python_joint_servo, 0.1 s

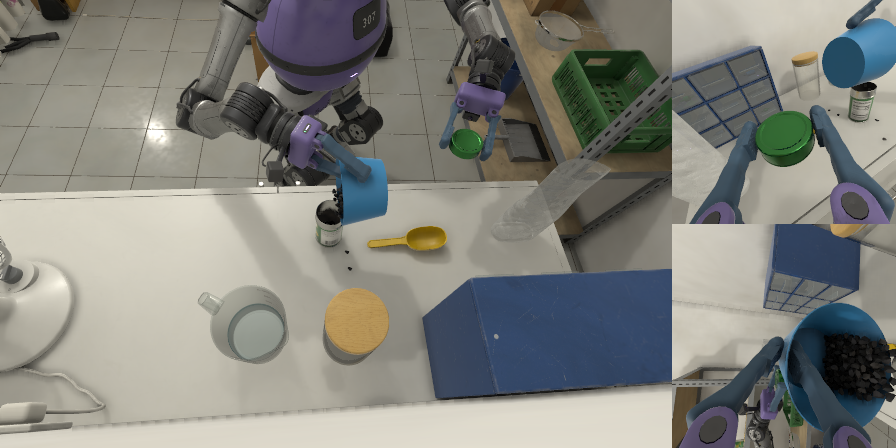R joints 4 47 32 114 -105 56 78, 521 -484 250, 95 26 -18, -19 2 -98, 3. L joints 65 -11 -57 58 -108 29 -23, 608 -263 201, 37 -91 -21, -93 -38 0, 63. Torso joints 159. Camera 696 -781 742, -26 37 -89, 75 66 5
right.servo_j([0.063, 0.818, 0.563, 1.982, -1.837, 0.974, 1.355])
right.gripper.move(0.003)
left.servo_j([1.139, -0.198, -0.994, 1.016, -1.892, 0.515, -0.405])
left.gripper.move(0.063)
torso.move(0.159)

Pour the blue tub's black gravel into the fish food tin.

right.servo_j([0.072, 0.828, 0.559, 1.975, -1.842, 0.984, 1.388])
right.gripper.move(0.000)
left.servo_j([1.139, -0.196, -0.995, 1.021, -1.897, 0.515, -0.400])
left.gripper.move(0.054)
